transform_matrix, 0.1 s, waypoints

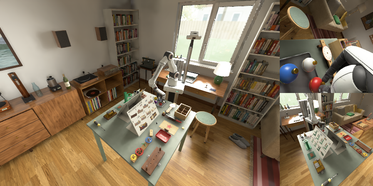R 500 -66 66, 37 11 -92, -20 98 4, 0, tips 21 51 177, 23 81 178, 9 62 98, -14 58 87, -30 57 78. Base. Camera 1767 191 1064, -76 -34 -56, -40 92 -1
matrix: -0.907 -0.205 0.369 0.500 -0.175 0.978 0.112 -0.066 -0.383 0.037 -0.923 0.066; gripper: 0.000; thumb: 0.021 0.051 0.177; index: 0.023 0.081 0.178; middle: 0.009 0.062 0.098; ring: -0.014 0.058 0.087; little: -0.030 0.057 0.078
base: 0.000 0.000 0.000

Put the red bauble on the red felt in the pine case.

matrix: -0.911 -0.195 0.364 0.501 -0.167 0.980 0.107 -0.062 -0.378 0.037 -0.925 0.091; thumb: 0.022 0.055 0.176; index: 0.023 0.078 0.177; middle: 0.009 0.062 0.097; ring: -0.014 0.058 0.088; little: -0.030 0.057 0.079
